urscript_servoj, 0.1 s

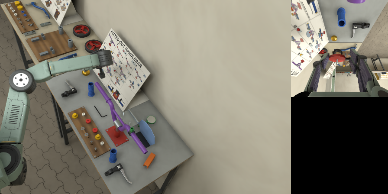R joints -62 118 94 76 101 101 81, 764 366 231, 0 64 -77, -100 0 0, 58. Torso joints 599. Base. Camera 329 -554 1263, 44 45 -78, 82 -56 14
servoj([-1.0773, 2.0596, 1.6458, 1.3255, 1.7698, 1.7617, 1.4195])
rq_move(131)
set_torso([0.599])
set_base([0.000, 0.000, 0.0000])

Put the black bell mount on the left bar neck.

rq_move(151)
set_base([-0.007, -0.032, 0.0002])
